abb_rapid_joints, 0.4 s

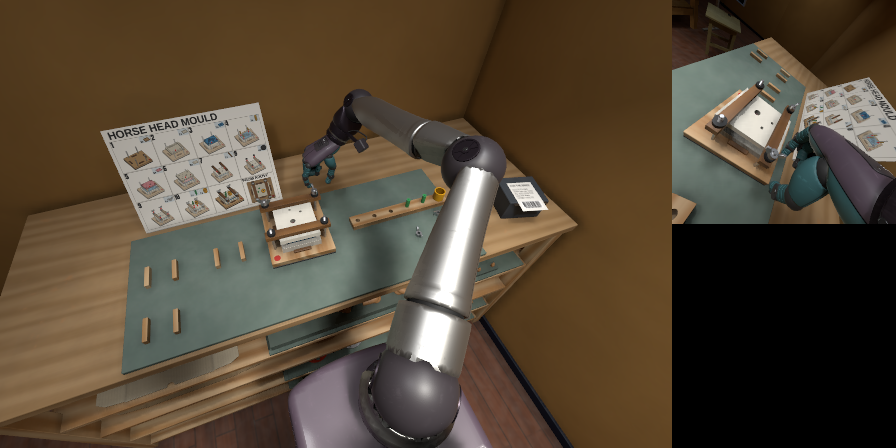R joints 40 69 63 60 -20 74 -87, 637 -34 134, 0 0 -100, 3 100 0, 24, tips 15 22 124, 15 77 126, 7 44 74, -10 40 66, -21 39 60. Torso joints 712. Base. Camera 15 129 751, 59 -20 -78, -32 -95 0
MoveAbsJ [40.4,69.4,62.7,59.6,-20.3,73.6,-86.7], vmax, fine, tool0;
g_MoveTo 23.9;
Set_thumb [15.0,21.7,124.3];
Set_index [15.1,77.3,125.7];
Set_middle [6.7,44.0,74.2];
Set_ring [-10.0,40.0,66.2];
Set_little [-21.2,38.7,59.8];
Set_torso [711.8];
Set_base [0.0,0.0,0.0];

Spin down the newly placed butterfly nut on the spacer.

MoveAbsJ [45.0,68.0,62.9,64.3,-20.0,72.7,-88.0], vmax, fine, tool0;
g_MoveTo 21.7;
Set_thumb [15.1,21.6,124.3];
Set_index [14.5,71.2,124.9];
Set_middle [6.6,43.9,74.3];
Set_ring [-10.1,40.2,65.9];
Set_little [-21.8,39.4,59.0];
Set_base [0.1,-0.1,0.0];
